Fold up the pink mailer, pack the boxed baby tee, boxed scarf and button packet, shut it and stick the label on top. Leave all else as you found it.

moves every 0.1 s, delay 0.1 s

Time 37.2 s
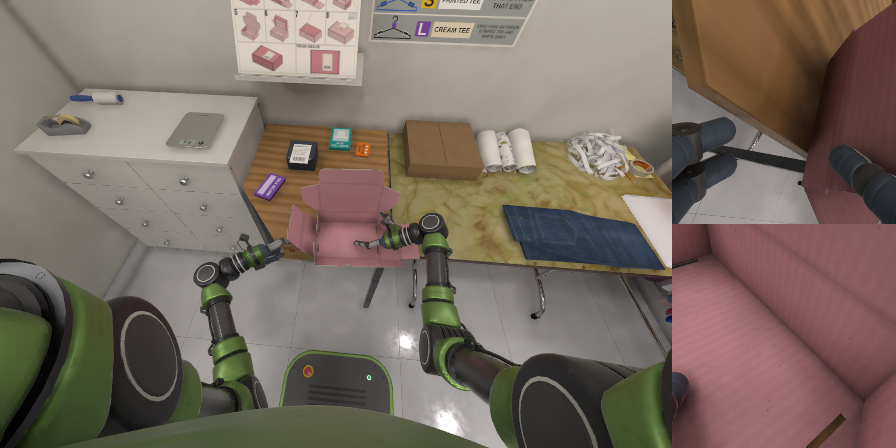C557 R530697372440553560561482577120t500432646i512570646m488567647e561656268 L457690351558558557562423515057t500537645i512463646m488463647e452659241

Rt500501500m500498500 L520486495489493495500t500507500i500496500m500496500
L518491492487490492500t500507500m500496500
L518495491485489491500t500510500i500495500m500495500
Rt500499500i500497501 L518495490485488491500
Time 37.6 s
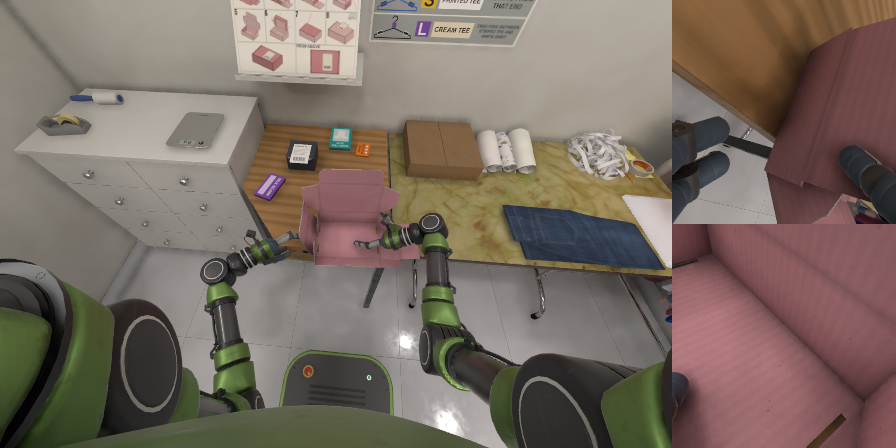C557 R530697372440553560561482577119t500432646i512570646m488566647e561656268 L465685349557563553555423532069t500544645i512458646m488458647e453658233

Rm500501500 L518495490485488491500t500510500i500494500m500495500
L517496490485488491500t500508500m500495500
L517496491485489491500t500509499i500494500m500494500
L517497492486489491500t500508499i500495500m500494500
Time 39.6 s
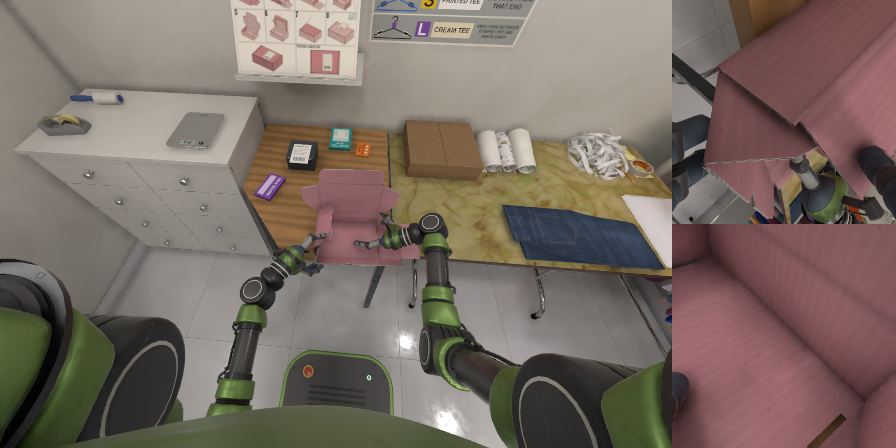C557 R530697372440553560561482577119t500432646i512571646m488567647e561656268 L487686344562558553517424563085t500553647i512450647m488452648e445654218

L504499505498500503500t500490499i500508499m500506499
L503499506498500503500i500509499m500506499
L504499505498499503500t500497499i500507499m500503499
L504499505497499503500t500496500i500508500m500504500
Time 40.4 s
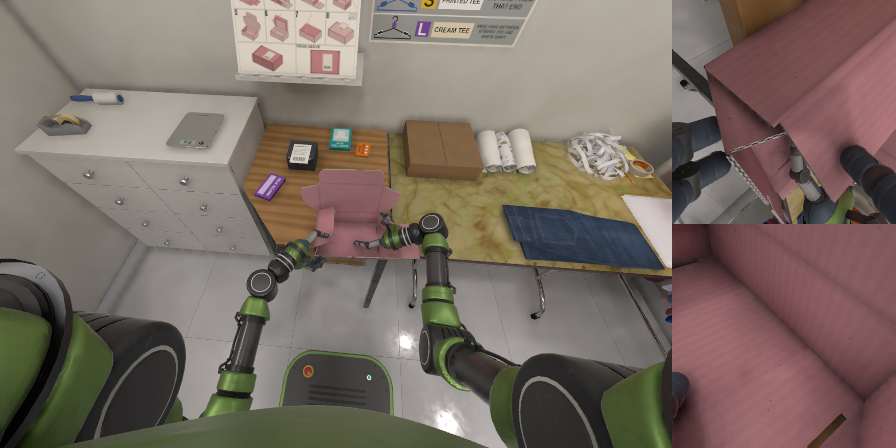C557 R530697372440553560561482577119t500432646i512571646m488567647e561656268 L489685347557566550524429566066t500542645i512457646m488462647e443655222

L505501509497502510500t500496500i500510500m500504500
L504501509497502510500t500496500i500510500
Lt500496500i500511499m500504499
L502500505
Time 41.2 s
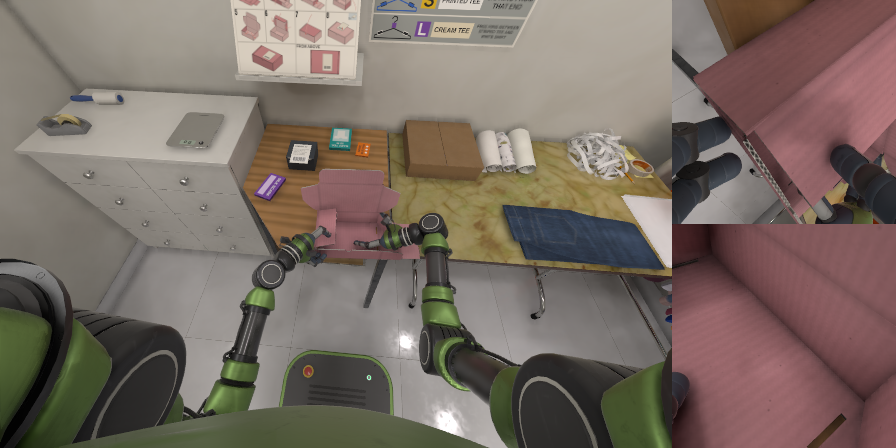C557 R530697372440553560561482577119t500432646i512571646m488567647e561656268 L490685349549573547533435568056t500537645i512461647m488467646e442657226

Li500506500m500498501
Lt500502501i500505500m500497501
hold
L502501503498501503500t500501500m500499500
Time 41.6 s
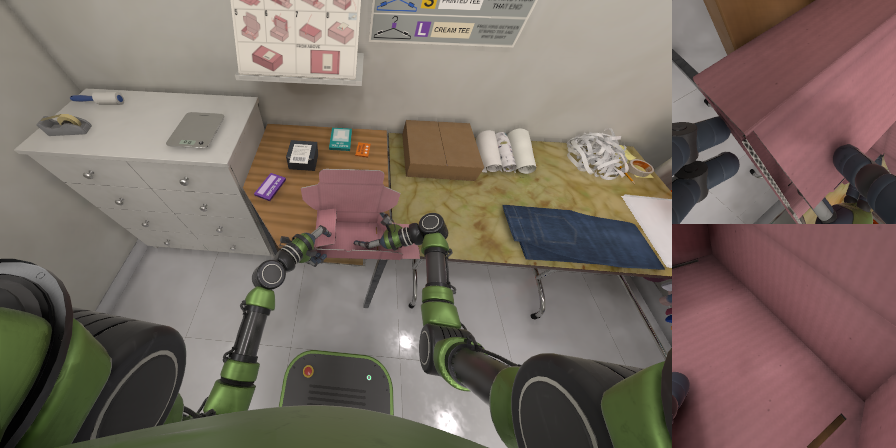C557 R530697372440553560561482577119t500432646i512571646m488567647e561656268 L490685349549573547533435568060t500539646i512460647m488465647e442657226

L503503505493501509500t500498499i500509499m500502499
L504504507489501515500t500499500i500505500m500501500
L503505508486501518500t500500501i500499500m500500501
L502505509485500519500t500502501m500499501
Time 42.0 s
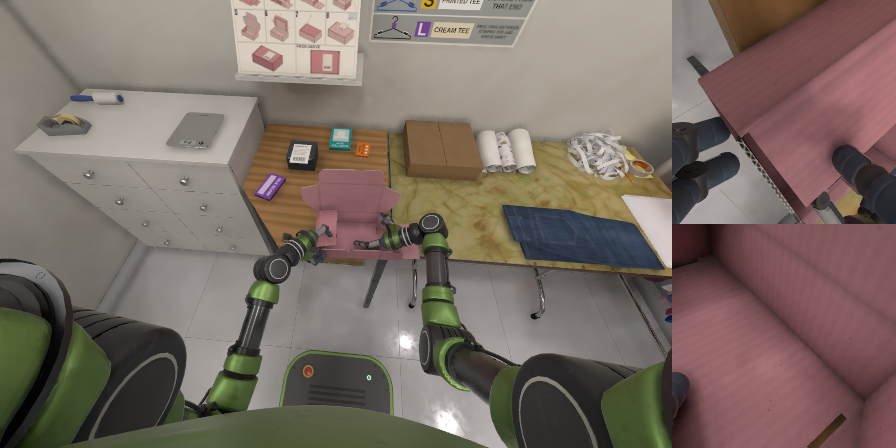C557 R530697372440553560561482577119t500432646i512571646m488567647e561656268 L491686350540583538541447574059t500538645i512460647m488465647e442658233

L501505508485500519500m500499500
L500505507488501519500m500499500
L498504505494504518500t500501500i500502500m500498500
L497503503500507518500t500503500i500501500m500497500
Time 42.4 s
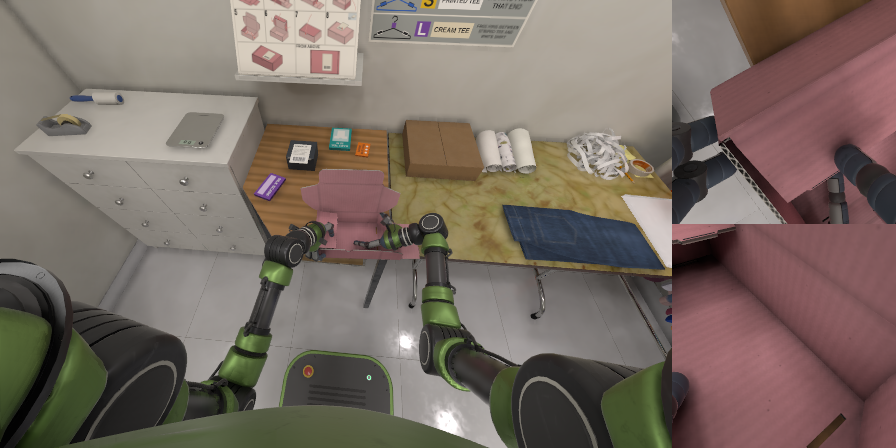C557 R530697372440553560561482577120t500432646i512570646m488567647e561656268 L491688352521594526551467579063t500540646i512455647m488464647e444660243

L496503501506510517500t500504500
L496503500509512517500t500505500i500501500m500497500
L496503500511513516500t500505500
L496503499512514516500t500505500i500501501m500494500
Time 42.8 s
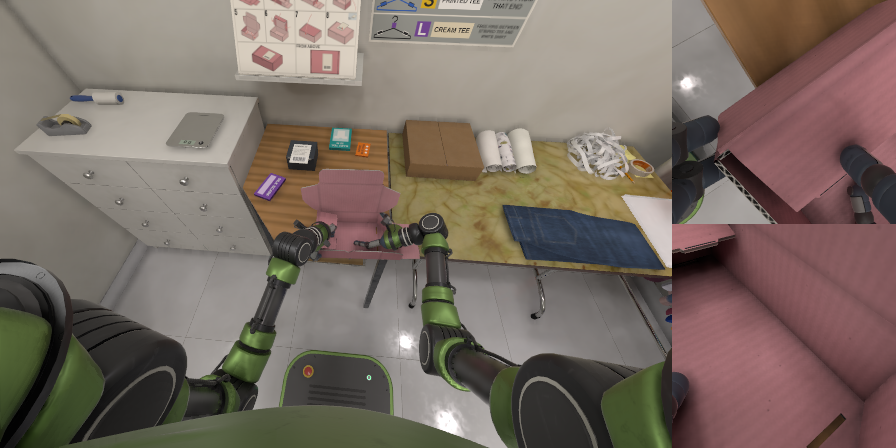C557 R530697372440553560561482577120t500432646i512570646m488567647e561656268 L490689352508595530564472571069t500544646i512454647m488462647e444660244

L496503499512514516500t500504500i500499500
L496503499512514515500t500503500i500500499m500494500
L497503501511514514500i500501500
L497503503510514512500t500496500i500504500m500501500
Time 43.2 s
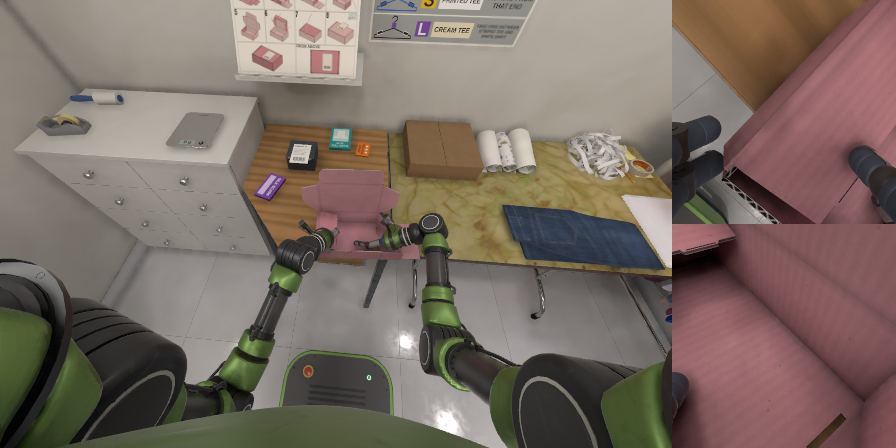C557 R530697372440553560561482577120t500432646i512570646m488567647e561656268 L488689352497589545581476554077t500549646i512455646m488455647e442659240

L498503506510515508500
L498503509509516505500t500495500i500505500m500504500
L499503511509516504500t500495500m500504500
L499503512509516503500t500495500i500505500m500505500
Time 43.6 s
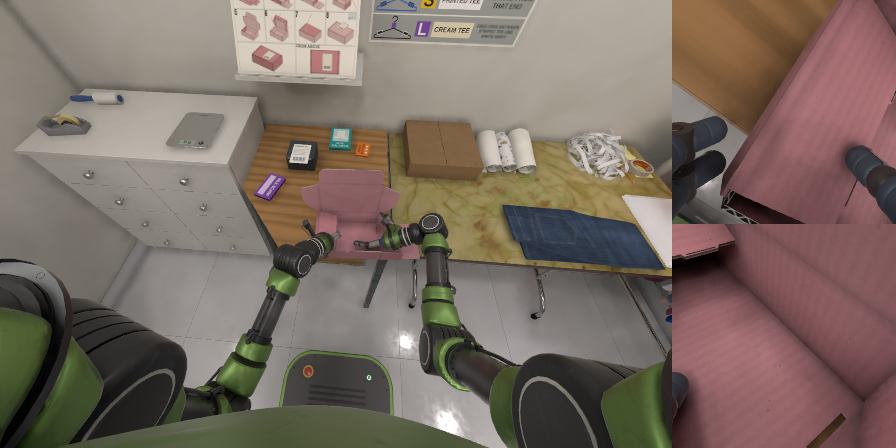C557 R530697372440553560561482577120t500432646i512570646m488567647e561656268 L487690354498584554590478538071t500546645i512459647m488458647e441659238

L500503513508517503500t500495500i500504500m500505500
L500502514508517503500t500499500i500505500m500505500
L500502514508517503500i500501500m500501500
L500504514507515506500t500494499i500504499m500503499
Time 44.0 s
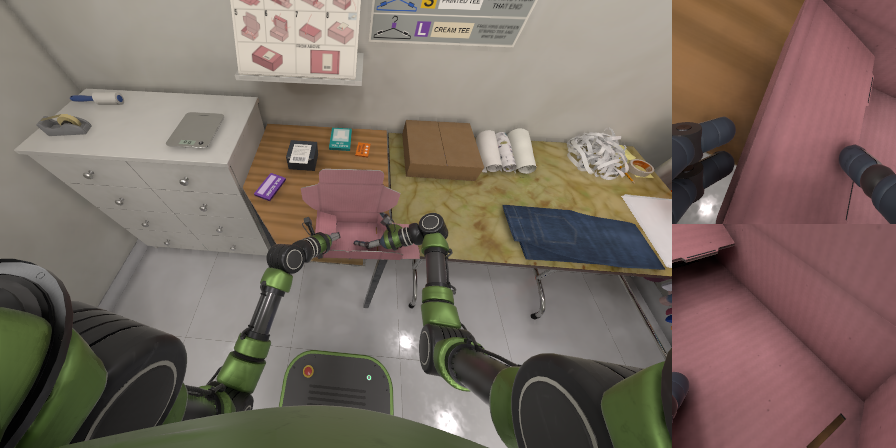C557 R530697372440553560561482577120t500432646i512570646m488567647e561656268 L488690359507578562597479515063t500543645i512464647m488463647e443659239

L500506513505512510500m500503499
L500508512502509514500t500493500i500504500m500504500
L499510511501508516500t500494500i500504500m500504500
L499510510499509516500t500494500i500504500m500504500
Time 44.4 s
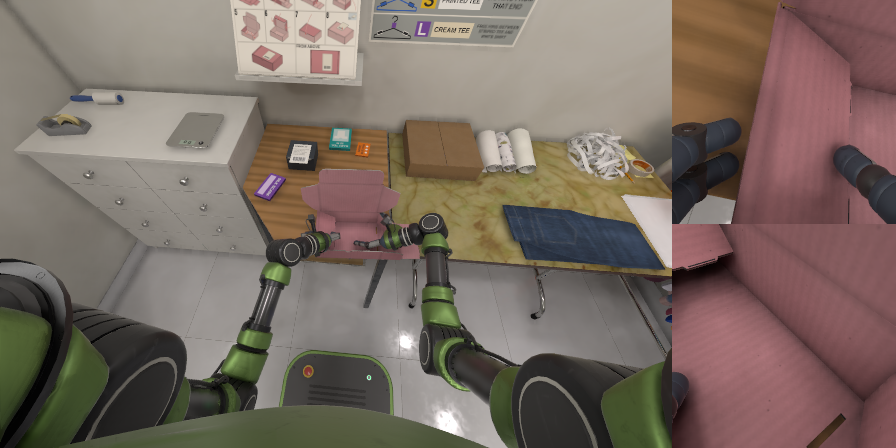C557 R530697372440553560561482577120t500432646i512570646m488567647e561656268 L487693363505576565600491502054t500537645i512467646m488466647e445660244

L498509510499513516500t500494500i500504500m500504500
L497508510498516516500t500495500i500504500m500504500
L495507509497518516500t500495500i500504500m500504500
L495506507497515513500t500495500i500504500m500504500
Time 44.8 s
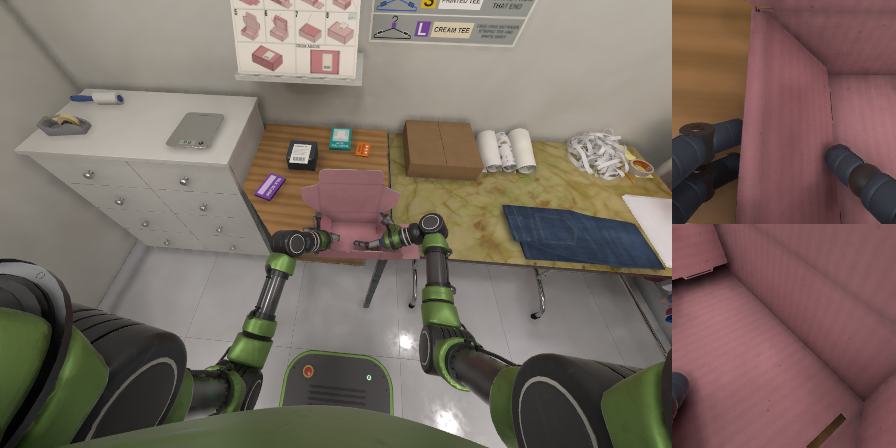C557 R530697372440553560561482577120t500432646i512570646m488567647e561656268 L487695366502578563598510485044t500533645i512472646m488471646e446660251

L496504505498509508500t500495500i500504500m500504500
L497502503t500495500
L498501502t500495500i500503500m500504500
L498501502t500494499i500504499m500504499
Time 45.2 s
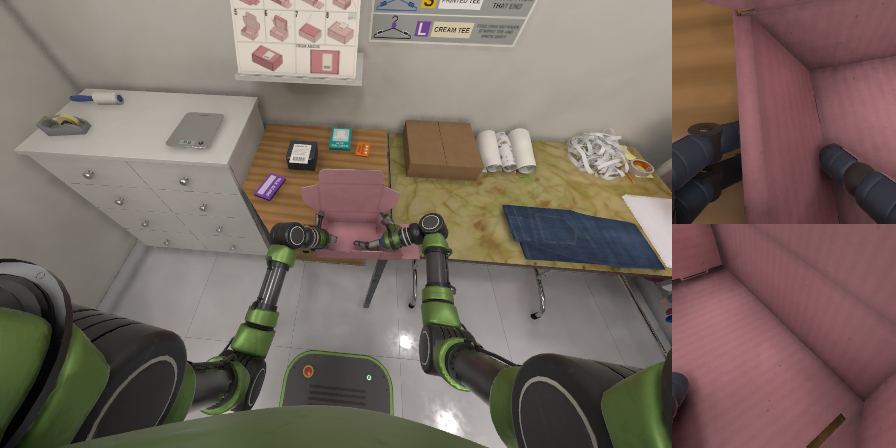C557 R530697372440553560561482577120t500432646i512570646m488567647e561656268 L485696368502579562596516477037t500529645i512476646m488475646e447660254

Lt500493499i500505499m500505499
L498501501t500492498i500505499m500505499
L498500501t500492498i500505499m500505499
L498500501t500492498i500506499m500505499
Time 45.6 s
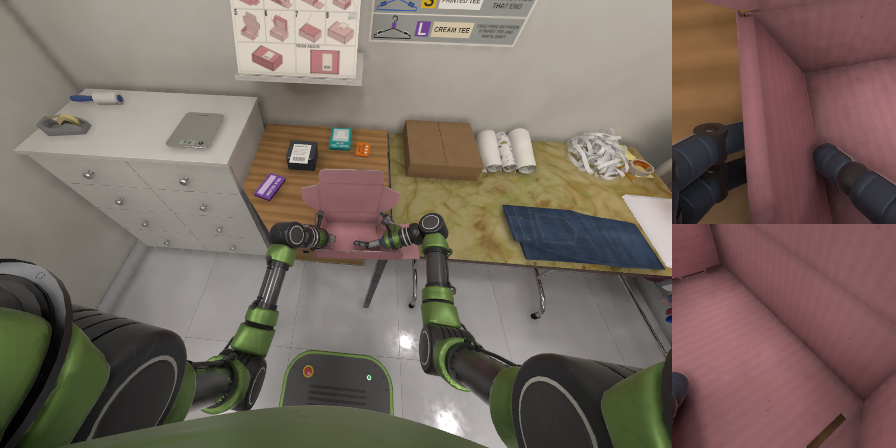C557 R530697372440553560561482577120t500432646i512570646m488567647e561656267 L485697368502579562596516477028t500525644i512479645m488480645e447660255

L498499501t500492498i500507499m500505499
L498498500t500491498m500504499
L497497500t500489497i500507498m500504499
L497496500t500488497i500508498m500504499
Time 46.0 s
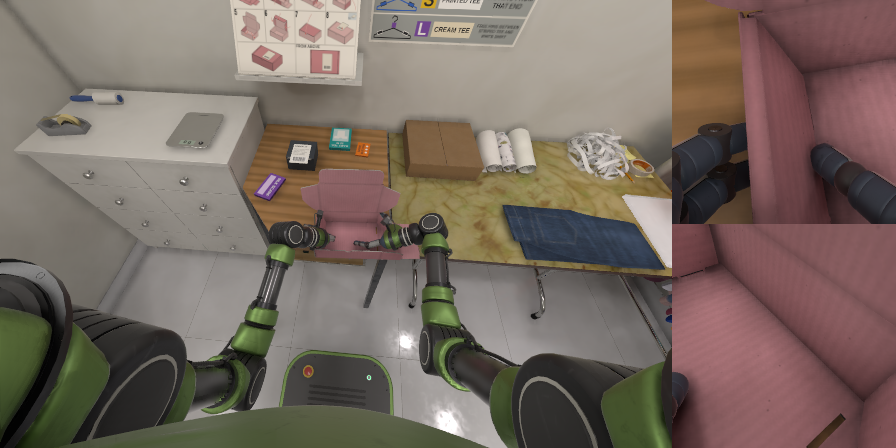C557 R530697372440553560561482577120t500432646i512570646m488567647e561656267 L485696368502579561596516477024t500524644i512481646m488485644e447660255

L497496500t500488497i500509497m500504499
L497496500t500487496i500509497m500504499
Lt500485496i500510497m500504499
Lt500484495i500510497m500504499
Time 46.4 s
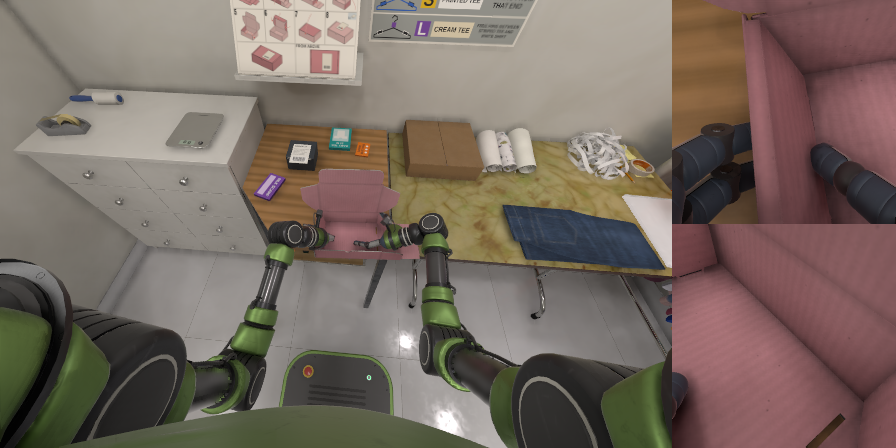C557 R530697372440553560561482577120t500432646i512570646m488567647e560656267 L484696368502579561596516477022t500524644i512482645m488488644e447660254

Lt500483495i500511497m500504499
Lt500482494i500512496m500505498
Lt500481494i500513496m500506498
Lt500481493i500514495m500507497
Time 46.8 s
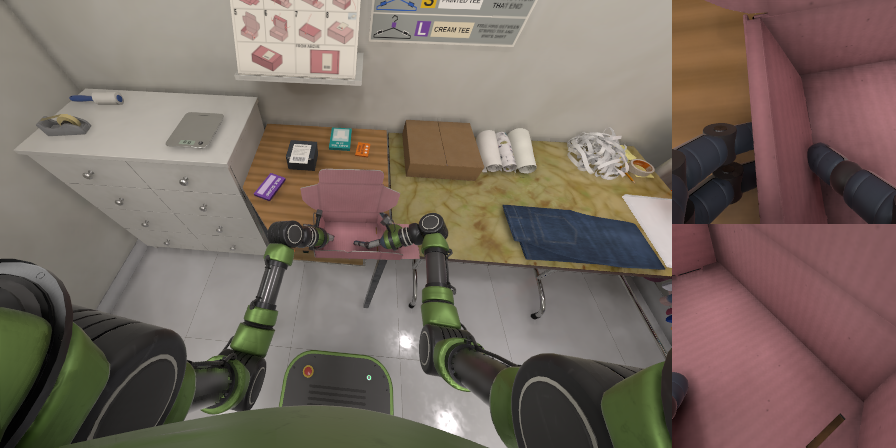C557 R530697372440553560561482577120t500432646i512570646m488567647e560656267 L484696368502579561596516477017t500520644i512483646m488489644e447660254

Lt500482493i500515494m500508497
Lt500482493i500516494m500509497
Lt500483493i500517493m500510496
L500497500t500483493i500518493m500510496
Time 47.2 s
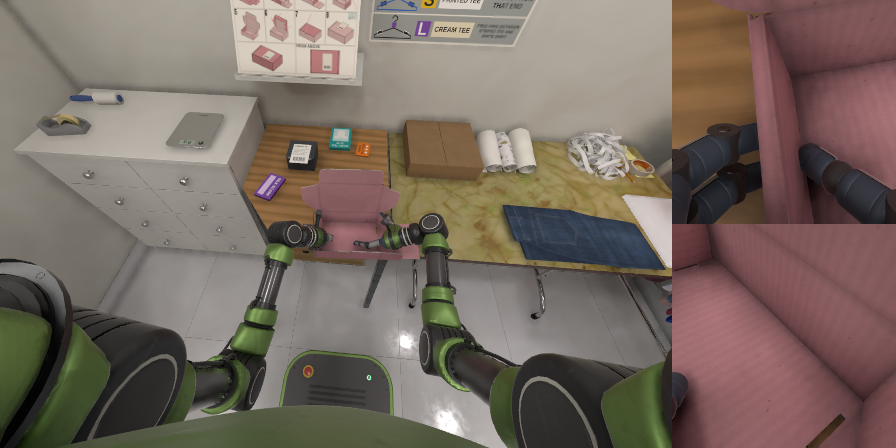C557 R530697372440553560561482577120t500432646i512570646m488567647e561656267 L484696368501579561596516477008t500514643i512486645m488492643e447660254

Lt500484493i500519492m500511495
Lt500485493i500519492m500512495
L501498499500501501500t500485493i500520491m500512495
L502500499501501504500t500486495i500518493m500511496
L502503499501501508500t500489496i500515494m500508497
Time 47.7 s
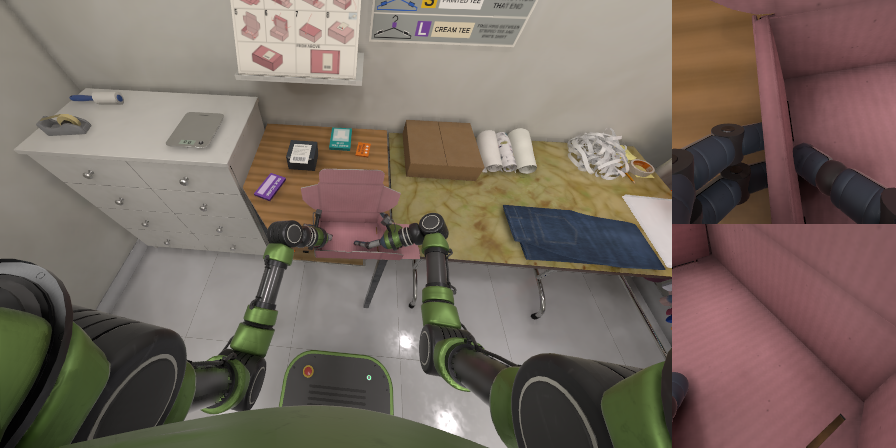C557 R530697372440553560561482577120t500432646i512570646m488567647e561656267 L484696368501579561596517477005t500512642i512488645m488493643e447660254

L502505499500501511500t500492497i500513495m500506497
L502507500500500511500t500493498i500513495m500505498
L502507500500500509500t500495498i500512495
Lt500496499m500504498
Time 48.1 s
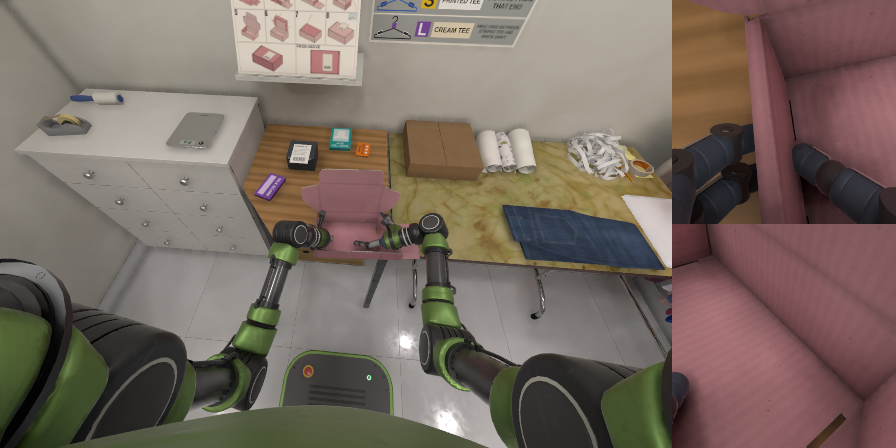C557 R530697372440553560561482577120t500432646i512570646m488567647e561656268 L484696369493578562594527477006t500512643i512486646m488493644e448660256

hold
Lt500497500i500514495m500504499
hold
Lm500503499
L501506500499501503500t500493497i500516493m500506497
L501507500499501507500t500492497i500517493
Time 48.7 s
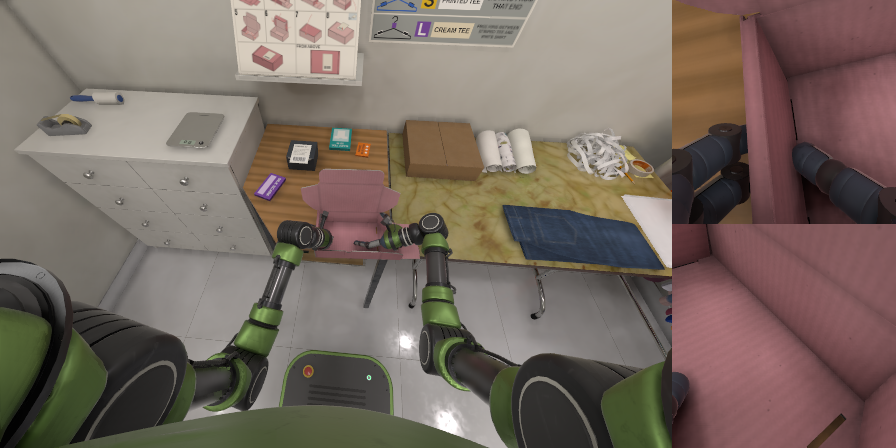C557 R530697372440553560561482577119t500432646i512570646m488567647e561656268 L484696369490577563593530478007t500513644i512486646m488493644e448660256

L502508499499501509500
hold
L501507499i500518493
hold
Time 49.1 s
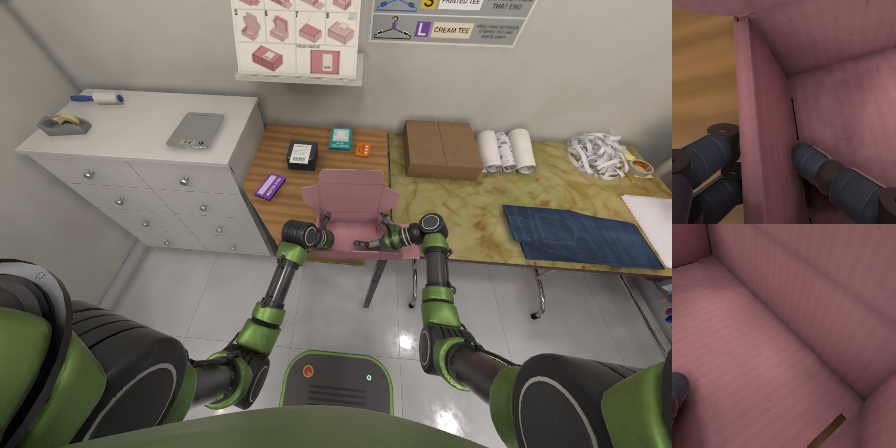C557 R530697372440553560561482577119t500432646i512570646m488567647e561656268 L484697369485576563590536477006t500512643i512485646m488493643e449660257

hold
L500500501500500500500
hold
hold
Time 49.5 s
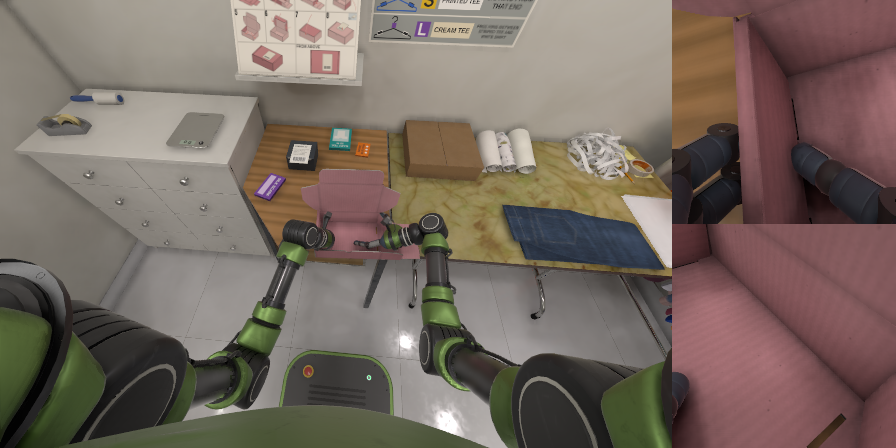C557 R530697372440553560561482577120t500432646i512570646m488567647e561656268 L484696369485576563590537478006t500512643i512485646m488493643e449660257

hold
L500500500500500500500
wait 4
L500500500500500500500
hold
hold
hold
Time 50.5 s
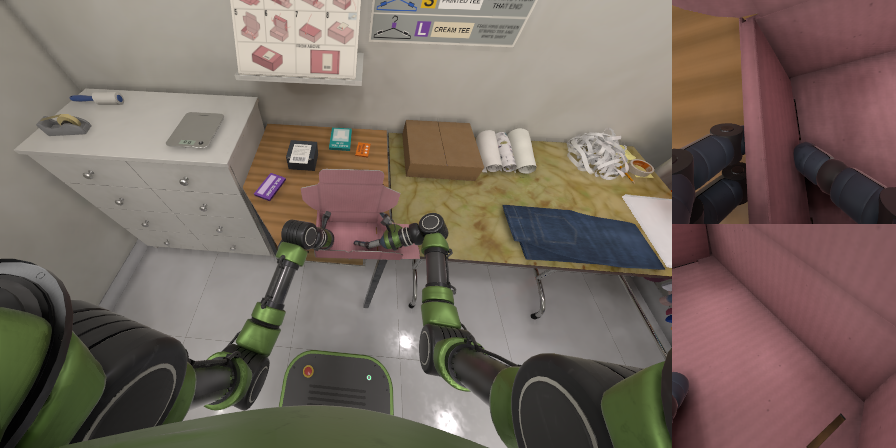C557 R530697372440553560561482577120t500432646i512570646m488567647e561656268 L483696368485576563591536479007t500514644i512486646m488494643e448660256

Lt500495498i500511496m500503499
Lt500499500i500502500m500501500
Lt500501500i500499500m500499500
Lt500502500i500498500m500497500
Lt500504500i500497500m500496500
Lt500507500i500494499m500490500
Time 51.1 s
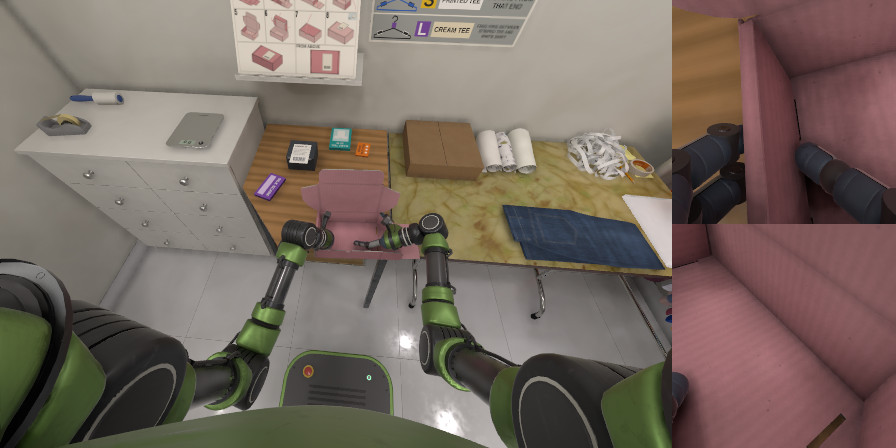C557 R530697372440553560561482577120t500432646i512570646m488567647e561656268 L483696368485576563591536479011t500515644i512484647m488492644e448660256

Lt500518501i500483499m500481502
Li500484500m500479503
hold
Lm500491501
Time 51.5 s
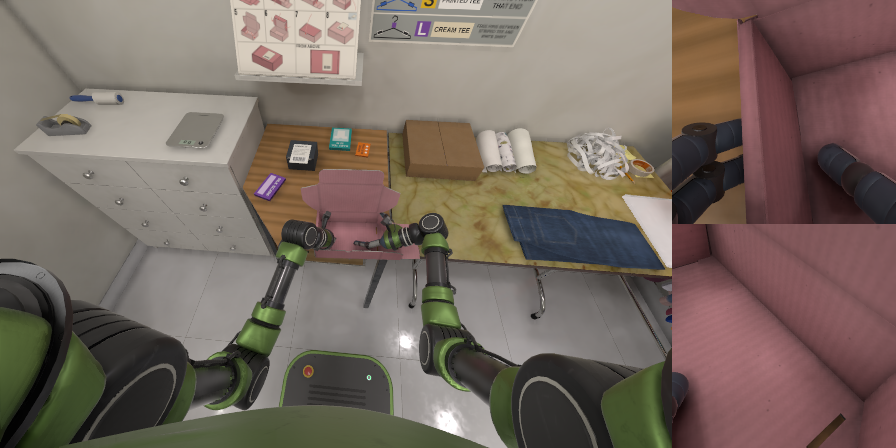C557 R530697372440553560561482577120t500432646i512570646m488567647e561656267 L484696369485576563591536478044t500531645i512469646m488472646e448660256

Lt500503501m500496500
Lt500504501
hold
Lm500499500
L500497500498499501500t500505501
L501489500493496499500
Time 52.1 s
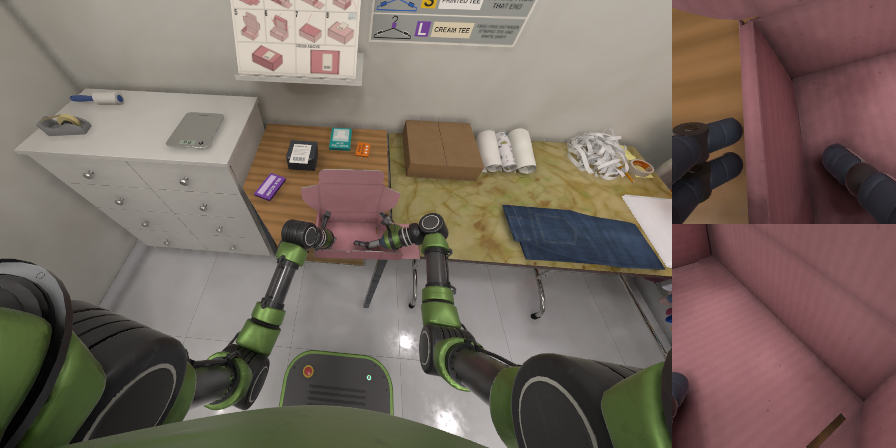C557 R530697372440553560561482577120t500432646i512570646m488567647e561656268 L483696369485576563591536478048t500532645i512467646m488468646e449660257

L501478500490491497500t500505501
L500468500489488495500t500501500
L496463498489486493500t500498499
L488464495488486493500
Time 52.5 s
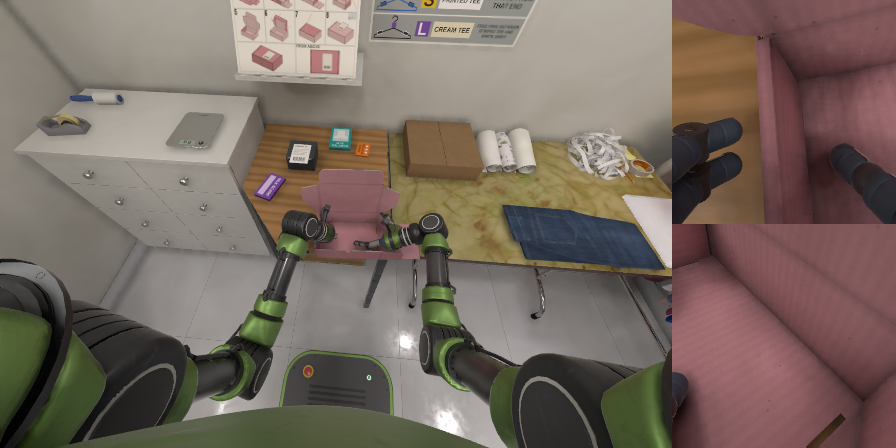C557 R530697372440553560561482577120t500432646i512570646m488567647e561656267 L484690368482582555593532483053t500537646i512467646m488467646e450659261

L481471492489487493500
L479483492491489495500t500499500
L482495494494492496500
L490505496
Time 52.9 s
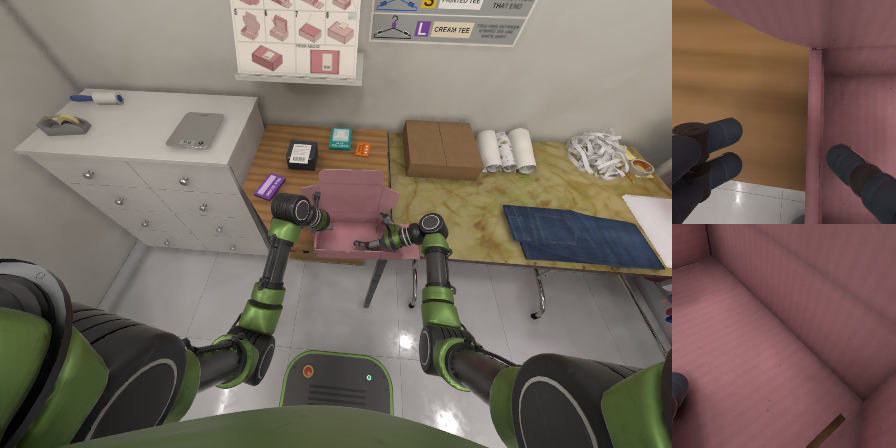C557 R530697372440553560561482577120t500432646i512570646m488567647e561656267 L478680365482590540597522495050t500534645i512467646m488467646e450658266

L495511498
L499514499
L498516499
L498516499
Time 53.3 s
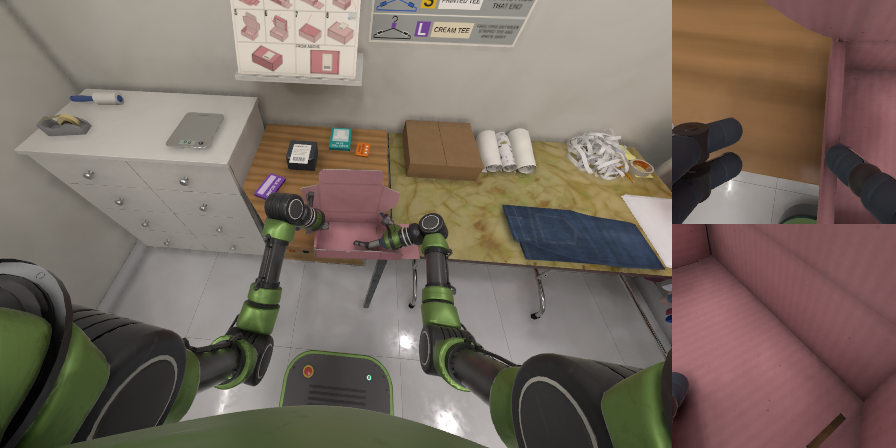C557 R529697372440552560561482577120t500432646i512570646m488567647e560656268 L476682365484591539598519497049t500533645i512467646m488467646e450659266

L497511499500502503500t500509501i500493500m500493500
L497503499503508506500t500521501i500485500m500484500
L499496499506513508500t500533500i500477500m500477500
L505491499508517508500t500542498i500474500m500474500
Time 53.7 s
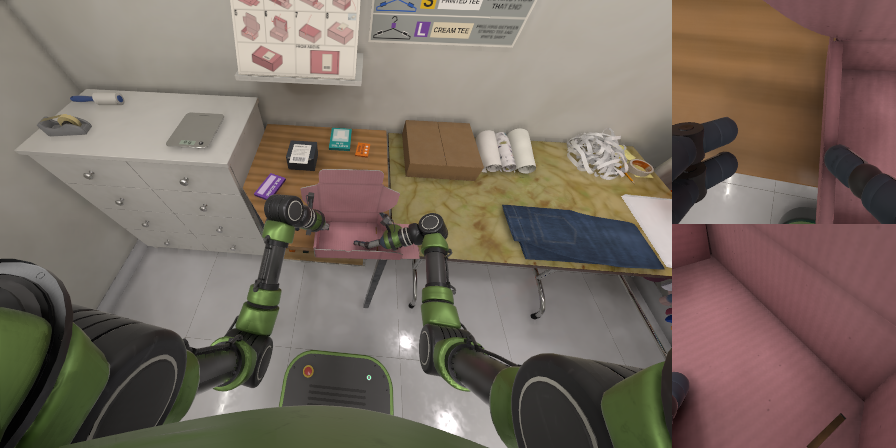C557 R530697372440553560561482577120t500432646i512570646m488567647e561656268 L476682365484589542598521493067t500542645i512458647m488458647e449659264

L511484502511518508500t500526498m500481500
L515485501511518507500t500507500
L517488502511518507500t500495502
L519490503510518506500i500498500
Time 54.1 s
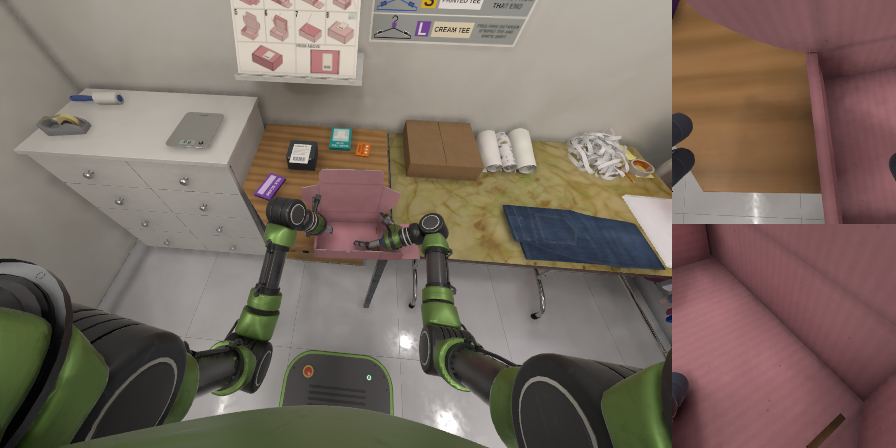C557 R530697372440553560561482577120t500432646i512570646m488567647e561656267 L480678366486582555592531477119t500572644i512436647m488436647e450659262

L520491504510518506500t500496501
L521491504511518506500
L521491504511518507500
L521491503511518506500
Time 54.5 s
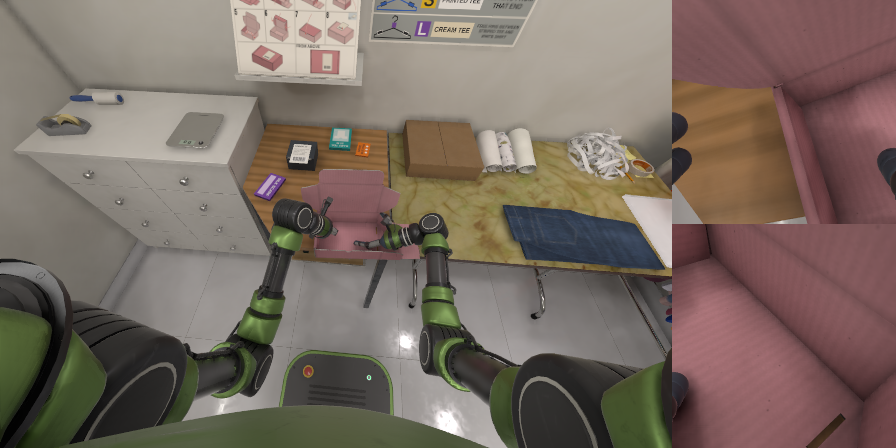C557 R530697372440553560561482577120t500432646i512570646m488567647e561656267 L487674367493574567583541463114t500566646i512435647m488436647e450659261

L520491504510518506500
L519494504510518506500
L517498504511519506500
L515504503511519506500
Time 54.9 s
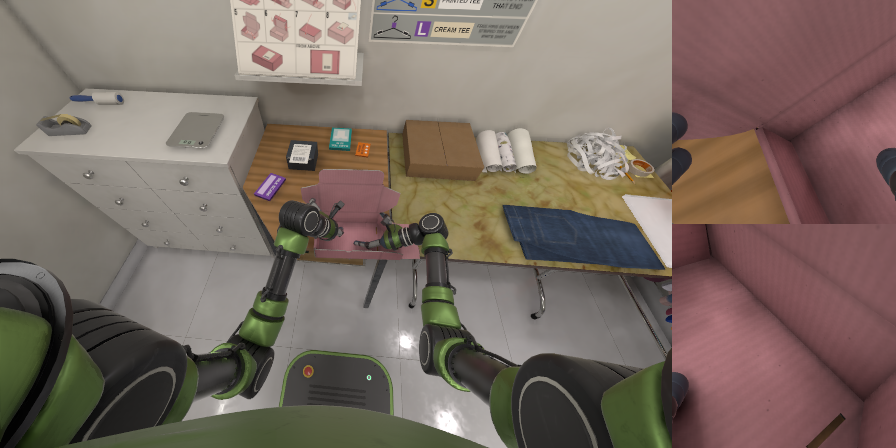C557 R530697372440553560561482577120t500432646i512570646m488567647e561656267 L493672369503565576570552452114t500566646i512435647m488436647e450659261

L512509503511518506500
L509515503510518506500
L507520503510517506500
L505523503509516506500
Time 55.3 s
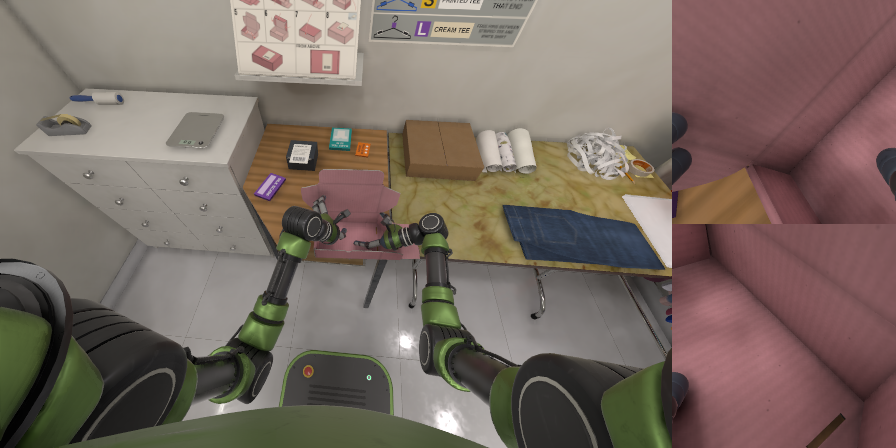C557 R530697372440553560561482577120t500432646i512570646m488567647e561656267 L498674370514557581557562446114t500566646i512435647m488436647e450659259

L504526503508513505500
L503530505
L502532505502504501500
L501525503
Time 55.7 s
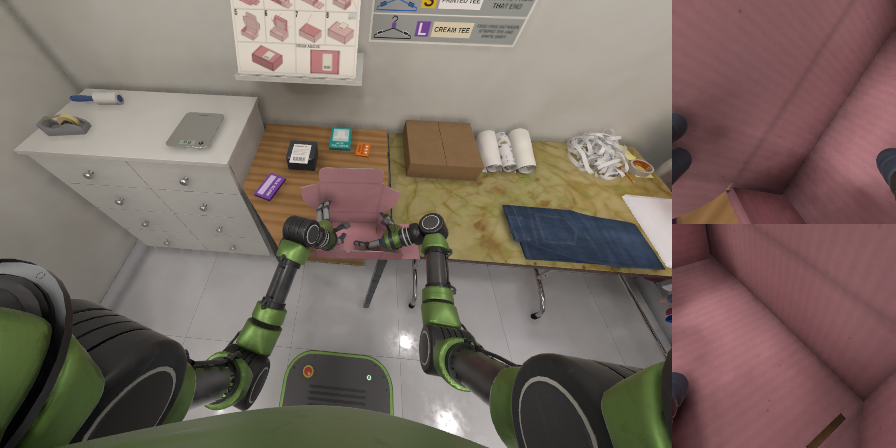C557 R530697372440553560561482577120t500432646i512570646m488567647e561656268 L499684372524550583544571444114t500566646i512435647m488436647e448660256

L500516501i500501500
L500510499
L499510499
L499512500t500503499
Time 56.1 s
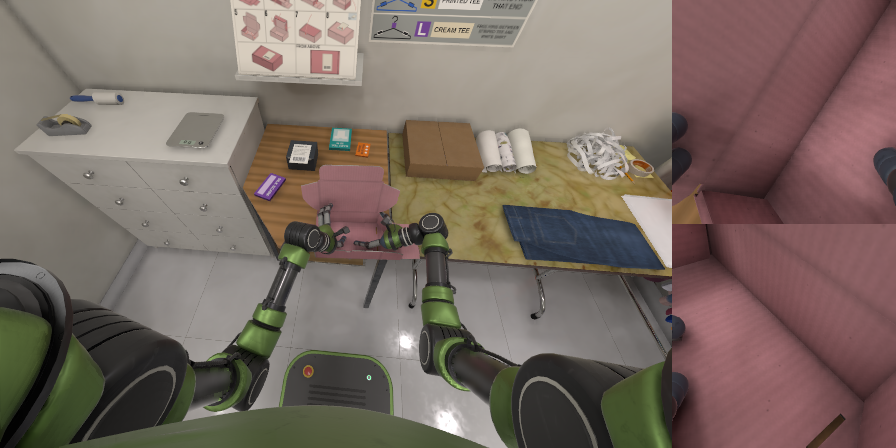C557 R530697372440553560561482577120t500432646i512571646m488567647e561656268 L500688372525550583544570444112t500564646i512435647m488436647e448660256

L499512501t500505499
Lt500507499
L498511502t500509498
Lt500511498
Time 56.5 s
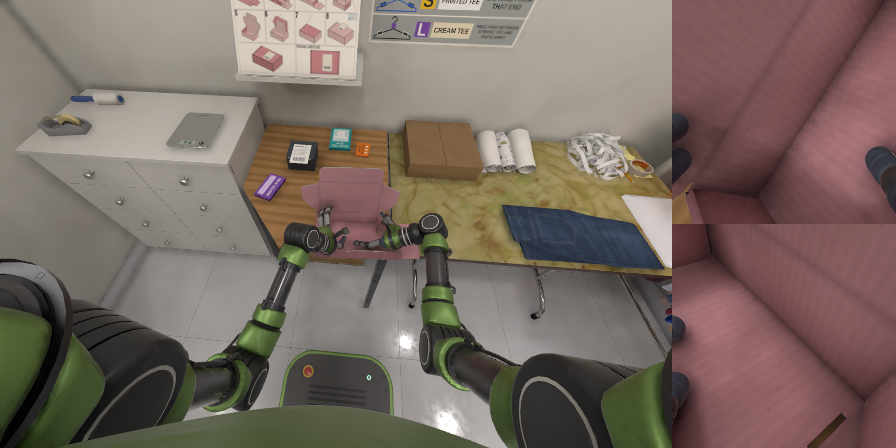C557 R530697373440553560561482577119t500433646i512571646m488567647e561656268 L500689372527550582545569443107t500559647i512435647m488436647e448660256

Lt500513497
Lt500514497
Lt500516496
R503505500t500498500m500501500 Lt500517495i500499500
R505498503t500497500i500498501m500502500 Lt500518495
R508492506t500496499i500499501m500503500 Lt500519495
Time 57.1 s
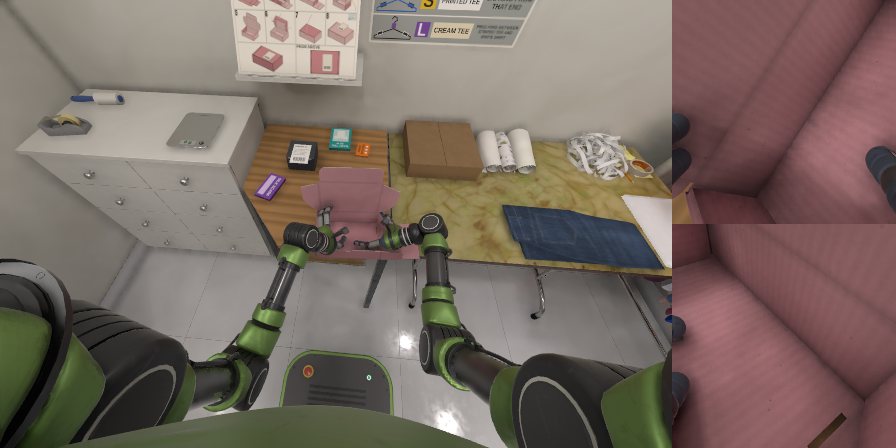C557 R530697373440553560561482577120t500432646i512571646m488568647e561656268 L500689372527550582545569443107t500560647i512436647m488436647e448660256

R510485508502500495500t500501499i500498501m500497500 Lt500519494
R512479506498504497500t500511499m500488500 Lt500520494
R515475502492510498500t500512500i500499500 Lt500521493i500498500
R517474498487515500500t500512500m500489500
